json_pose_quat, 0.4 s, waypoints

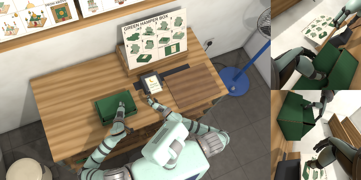R 461 -132 110, 92 -5 -39, 29 75 59, 38, tips 13 14 104, 18 64 106, 4 64 105. L 459 62 105, 42 -19 -89, -81 35 -46, 53, tips 13 -9 105, 17 -75 106, 4 -73 105. Base. Camera -12 260 1604, 34 -20 -92, -37 -93 6
{"right": {"position": [0.461, -0.132, 0.110], "rotation": [0.522, 0.308, 0.776, 0.176], "gripper": 0.038, "thumb": [0.013, 0.014, 0.104], "index": [0.018, 0.064, 0.106], "middle": [0.004, 0.064, 0.105]}, "left": {"position": [0.459, 0.062, 0.105], "rotation": [0.130, -0.532, 0.812, -0.201], "gripper": 0.053, "thumb": [0.013, -0.009, 0.105], "index": [0.017, -0.075, 0.106], "middle": [0.004, -0.073, 0.105]}, "base": [0.000, 0.000, 0.000]}

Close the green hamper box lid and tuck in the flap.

{"right": {"position": [0.464, -0.152, 0.111], "rotation": [0.463, 0.432, 0.738, 0.233]}, "left": {"position": [0.440, 0.063, 0.091], "rotation": [0.078, -0.543, 0.828, -0.118], "gripper": 0.047, "thumb": [0.012, -0.008, 0.105], "index": [0.018, -0.070, 0.105], "middle": [0.003, -0.071, 0.105]}, "base": [0.000, -0.001, -0.001]}
